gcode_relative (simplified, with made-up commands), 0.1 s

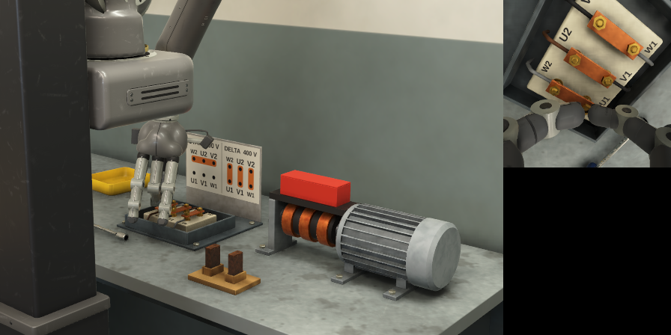R 444 289 55, -5 3 -100, -85 -53 3, 2, tips 0 -15 159, 30 105 172, 0 11 161, -30 101 173. Base. Camera -714 -910 573, 74 62 -26, 64 -77 1

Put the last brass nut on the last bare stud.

G91 G1 X-0.5 Y0.4 Z-0.9 A0.0 B0.0 C-10.0 S0.0
M100 (middle) 0.0 -1.2 -1.0
